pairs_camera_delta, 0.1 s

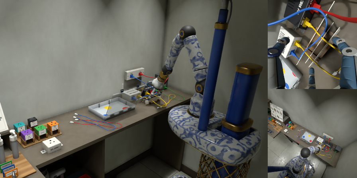R 136 31 1829, -39 67 63, 59 71 -39, 133, tips 0 -77 147, 63 33 148, -67 36 147. Base. Camera 1556, 5 -93 -36

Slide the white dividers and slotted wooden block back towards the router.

position x=+5 y=-25 z=-13 rotation rx=-0.1 ry=-0.1 rz=+0.0 grip=+4 thumb thumb_x=+0 thumb_y=+0 thumb_z=-1 index index_x=+2 index_y=+4 index_z=-1 middle middle_x=+0 middle_y=+1 middle_z=+0 | base forward=+0 left=+0 turn_left=+0.0
